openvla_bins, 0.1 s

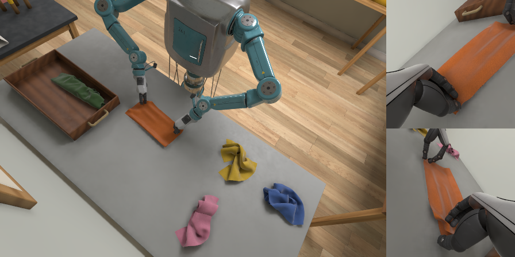R -273 -166 1164, -11 55 83, 12 83 -54, 30, tips 15 24 124, 21 69 126, 4 69 126. L -72 0 1105, -20 36 91, 78 -50 37, 6, tips 15 -36 125, 21 -57 125, 4 -57 125. Base. Camera 1792, 12 -47 -87

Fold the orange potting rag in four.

128 127 126 128 128 128 79 128 128 128 128 128 128 128 128 128 128 127 126 128 128 128 18 128 128 128 128 128 128 128 128 128 128 128 128
